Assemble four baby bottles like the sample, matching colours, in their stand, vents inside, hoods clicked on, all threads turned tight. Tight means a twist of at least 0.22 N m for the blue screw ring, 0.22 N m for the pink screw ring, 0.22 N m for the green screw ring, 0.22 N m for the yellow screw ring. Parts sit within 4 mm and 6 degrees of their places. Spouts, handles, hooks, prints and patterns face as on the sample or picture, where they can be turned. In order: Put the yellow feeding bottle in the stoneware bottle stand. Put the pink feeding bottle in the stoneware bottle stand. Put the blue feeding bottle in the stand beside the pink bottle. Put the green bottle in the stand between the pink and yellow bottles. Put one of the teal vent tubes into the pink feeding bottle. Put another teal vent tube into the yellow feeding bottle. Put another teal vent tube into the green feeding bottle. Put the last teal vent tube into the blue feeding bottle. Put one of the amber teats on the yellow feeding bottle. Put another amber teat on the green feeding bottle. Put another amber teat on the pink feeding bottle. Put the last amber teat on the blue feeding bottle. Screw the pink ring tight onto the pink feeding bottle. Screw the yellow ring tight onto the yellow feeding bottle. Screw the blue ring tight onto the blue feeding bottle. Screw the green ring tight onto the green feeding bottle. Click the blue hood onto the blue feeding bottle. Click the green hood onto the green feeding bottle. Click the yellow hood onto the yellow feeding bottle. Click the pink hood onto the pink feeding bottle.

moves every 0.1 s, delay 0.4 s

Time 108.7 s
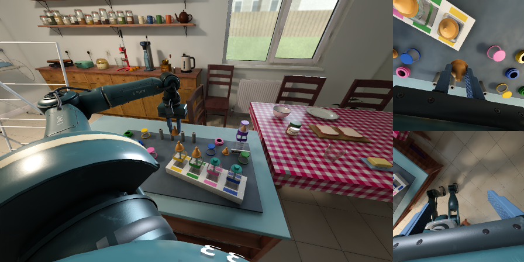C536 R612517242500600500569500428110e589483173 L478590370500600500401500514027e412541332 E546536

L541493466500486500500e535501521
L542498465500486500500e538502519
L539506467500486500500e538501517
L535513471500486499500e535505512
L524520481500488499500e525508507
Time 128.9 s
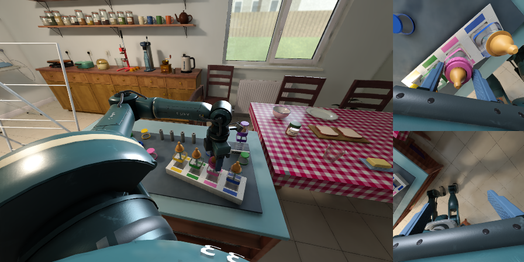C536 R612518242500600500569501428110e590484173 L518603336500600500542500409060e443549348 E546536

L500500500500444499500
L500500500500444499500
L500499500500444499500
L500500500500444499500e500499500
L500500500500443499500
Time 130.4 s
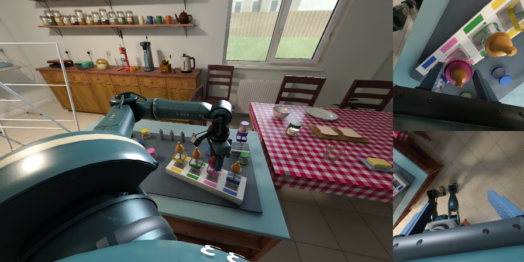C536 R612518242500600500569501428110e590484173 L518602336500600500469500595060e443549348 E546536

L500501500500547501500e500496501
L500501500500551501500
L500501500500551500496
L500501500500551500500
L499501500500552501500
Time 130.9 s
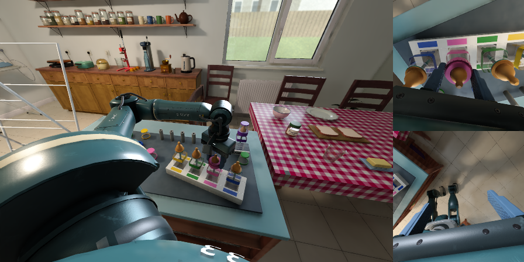C536 R612518242500600500569501428110e589484173 L518602336500600500441500581050e443550348 E546536

L500501500500552501500
L500501500500551501500
L500501500500551501500
L499501500500552501500e500497500
L499501500500551501500
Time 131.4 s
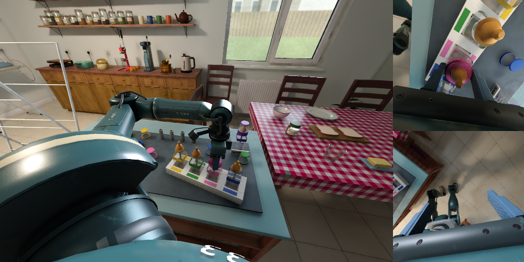C536 R612518242500600501569501428110e589483173 L518602336500600500522500598050e443549348 E546536

L499501500500551501500
L500501500500551501500
L500501500500552501500
L499501500500552501500
L499501500500551501500e501498500
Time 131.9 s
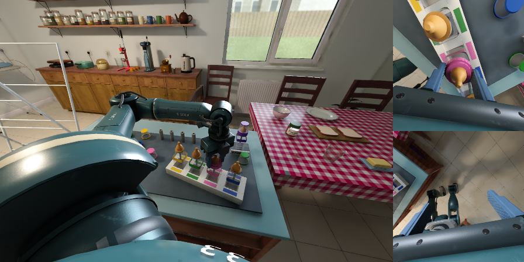C536 R612518242500600500569501428110e590484173 L518603336500600500595499530050e443549348 E546536

L499501500500551501500
L500501500500551501500
L500501500500551502500
L500501500501552501500
L499502500501548501500e499495501
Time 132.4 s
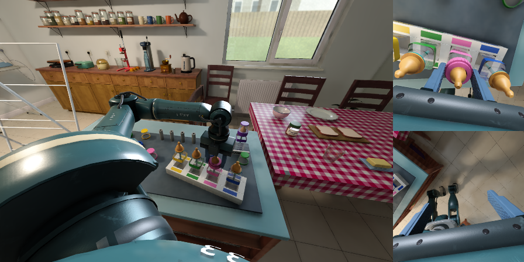C536 R612519242500600500569501428110e590484173 L518603336501600500580499440050e443549348 E546536

L499502501501530501500
L499501501501511501500
hold
hold
L500501501501477500510
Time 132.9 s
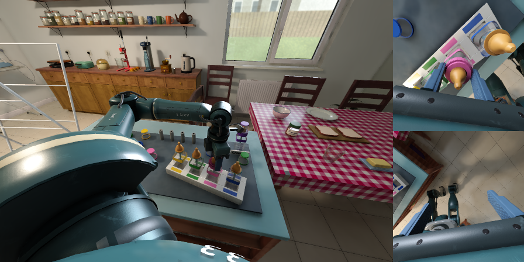C536 R612518242500600501569501428110e590484173 L518603336501600500509500400050e443548349 E546536

L500501501500454500500
L500501501500444500500
L500500500501443500500
L501499500501443500500
L501499500500444499500
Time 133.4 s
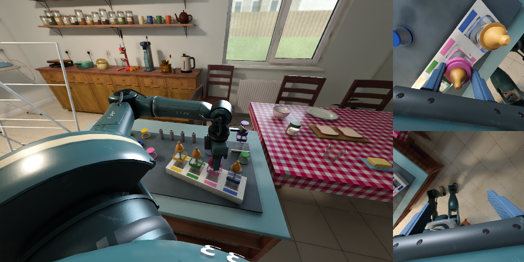C536 R612518242500600501569501428110e589484173 L517603336500600500522500402059e443547349 E546536

L500500500500444499500
L499500500500444499500
L500500500500444500500e501499500
L500500500500443500500
L500500500500443499500
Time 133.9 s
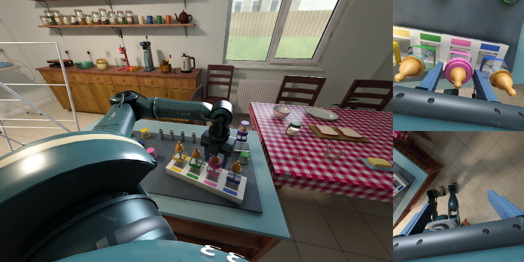C536 R612518242500600500569501428110e589484173 L518603336500600500595500469060e443549348 E546536

L500500500500444499500
L500500500500444499500
L500500500500443500500e502499500
L500500500500443500500
L500500500500444499500
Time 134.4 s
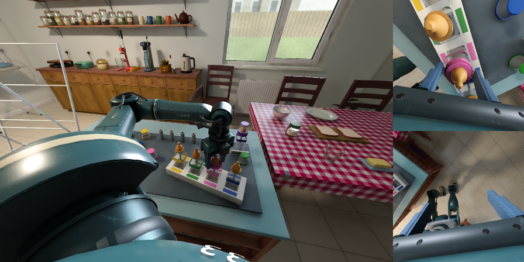C536 R612519242500600500569500428110e590484173 L518603336500600500574500567060e443550348 E546536

L500500500501444499500
L500499500500444500500
L500500500500444500500e500498501
L500500500500451500487
L500500500500488500500
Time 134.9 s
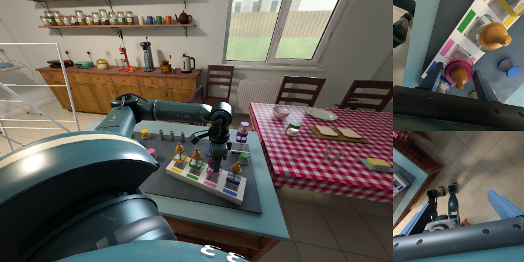C536 R612519242500600500569501428110e590484173 L517604336500600500480500598060e443551348 E546536

L500500500500529500500
L500501500500549500500
L500501500500552500500
L500501500500553501495
L500501500500553501500
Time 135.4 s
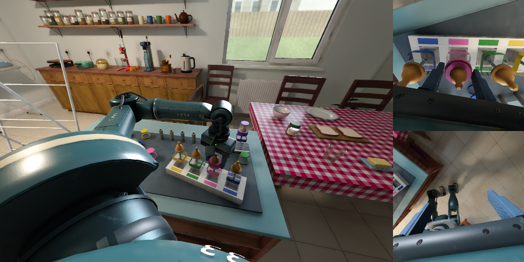C536 R612518242500600501569501428110e590484173 L518603336500600500428500569051e443550348 E546536

L500501500500553501500e501498500
L500501500500553501500
L500501500500553501500
L500501500500552501500
L499501500500553501500
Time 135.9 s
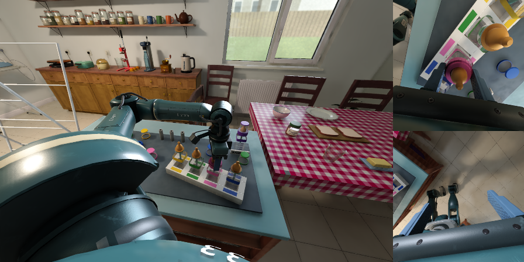C536 R612518242500600500569501428110e590484173 L518603336500600500507499600050e443550348 E546536

L500501500499553501500e499496501
L500501500499554500500
L500501499500555500500
L500501499500555501500
L500501499500555501500
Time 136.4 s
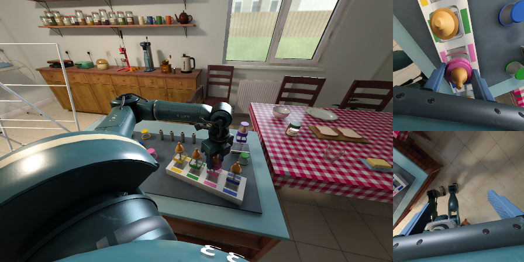C536 R612519242500600500569501428110e590484173 L518604336500600501586500552051e443550348 E546536

L500500500500554501500
L500500501500552501500
L500500500500539501500
L500500500500524501505
L499500500500511501504
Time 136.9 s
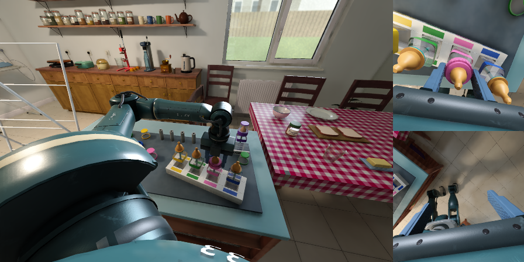C536 R612518242500600501569501428110e590484173 L518604336500600500586500450051e443549348 E546536

hold
hold
hold
hold
L501500501501502500500
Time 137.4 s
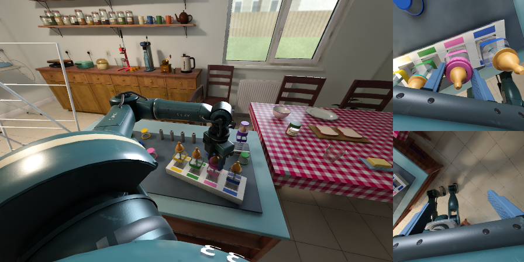C536 R612518242500600500569501428110e590484173 L518604336500600500554500416050e443549348 E546536

hold
hold
L500500501501502500511
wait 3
L500493499
L500480499e500490501
L497466501500496500500
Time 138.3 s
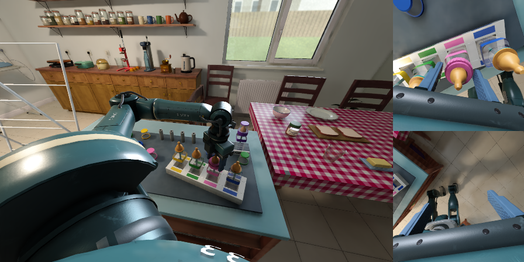C536 R612518242500600500569501428110e590484173 L517604336500600500553500415061e443549348 E546536

L491457503500489500500
L480460507500485500506
L466469512500483500500
L456481515499482500500
L452491517499482500500
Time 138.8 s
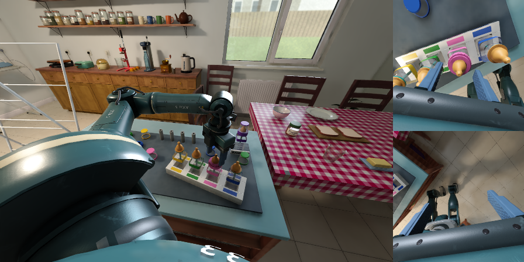C536 R612518242500600500569501428110e590484173 L517593336500600501556501417061e443546349 E546536

L451499517500482500500
L450504517500482500500
L450507518500482500500
L451508518500482501500
L451508518500482501500
